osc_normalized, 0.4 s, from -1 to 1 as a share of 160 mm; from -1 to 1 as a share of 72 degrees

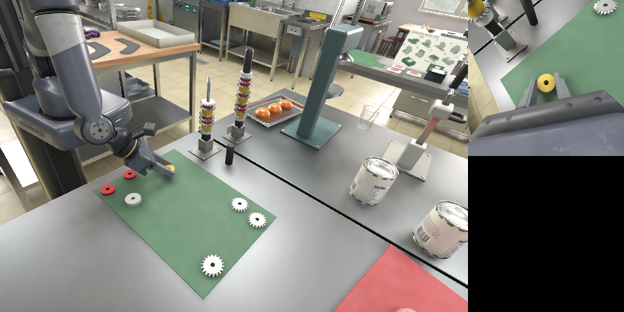R 473 0 21, 43 56 -71, 79 -61 0, 34. Base. Camera 859 -420 512, -32 73 -61, 87 48 11

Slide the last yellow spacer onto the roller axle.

[0.029, 0.084, 0.460, 0.000, 0.000, 0.000, 0.44, 0.000, 0.000, 0.000]
